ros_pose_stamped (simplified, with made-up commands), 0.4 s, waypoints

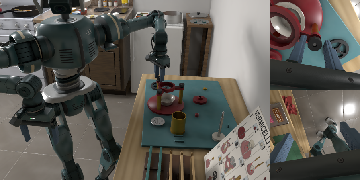R 404 -312 1014, 0 -1 -100, -72 -69 1, 96. L 293 352 991, 0 0 -100, -99 14 0, 35. Base. Camera 1151 -480 1608, -68 53 -50, 62 78 -1
right_pose: {position: {x: 0.4041, y: -0.3120, z: 1.0135}, orientation: {x: 0.920, y: -0.392, z: 0.004, w: 0.006}}
right_gripper: {position: 0.0959}
left_pose: {position: {x: 0.2929, y: 0.3524, z: 0.9915}, orientation: {x: 0.657, y: -0.754, z: 0.001, w: 0.001}}
left_gripper: {position: 0.0355}
base: {forward: 0.0000, left: 0.0000, turn_left: 0.000}

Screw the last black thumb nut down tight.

right_pose: {position: {x: 0.4044, y: -0.3119, z: 1.0132}, orientation: {x: 0.920, y: -0.392, z: 0.001, w: 0.003}}
left_pose: {position: {x: 0.2930, y: 0.3517, z: 0.9915}, orientation: {x: 0.875, y: -0.484, z: 0.001, w: 0.001}}
left_gripper: {position: 0.0154}
